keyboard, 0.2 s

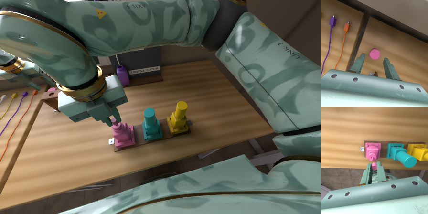R -132 267 142, 0 100 0, 88 0 48, 14. L -557 365 377, -7 98 18, 92 0 40, 53. Base. Camera 444, 0 82 57, 100 0 0

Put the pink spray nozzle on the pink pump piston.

R> x14 L> f2
